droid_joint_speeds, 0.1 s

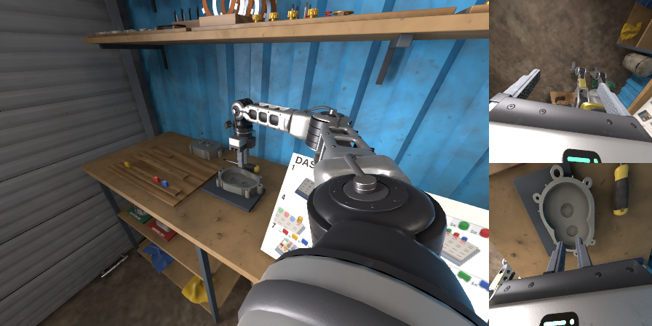R joints 73 77 -72 66 -94 89 -11, 411 -584 133, 0 0 -100, -1 -100 0, 21. L joints -8 127 29 112 130 -90 35, 340 300 354, 0 0 -100, 0 -100 0, 110. Torso joints 461. Base. Head -58 32. Camera 87 -76 506, 45 -72 -53, -85 -53 0

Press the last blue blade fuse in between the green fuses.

[0.08, -0.47, 0.01, 0.00, -0.14, 0.07, 0.45, 0.81, 0.00, 0.00, 0.00, 0.00, 0.00, 0.00, 0.00, 0.00, 0.000, 0.000, 0.000, 0.00, 0.00, 0.00]
